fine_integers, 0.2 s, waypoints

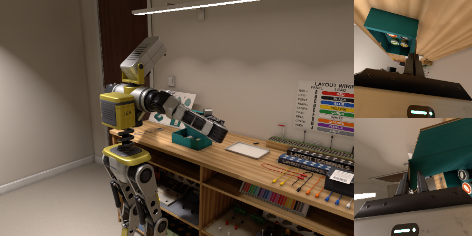R 512 -120 214, 67 74 0, 0 0 -100, 21. L 545 101 144, 2 -72 -70, 100 1 2, 2. Base. Camera -823 -1177 647, 69 68 -26, 70 -71 -1
51186,-11956,21353,-14930,5678,-5755,2106,54453,10144,14381,17428,17467,-7196,239,0,0,0

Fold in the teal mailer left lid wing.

50847,-12257,22064,-15467,6900,-4603,3740,54450,10152,14398,17433,17462,-7224,0,-1,4,-1
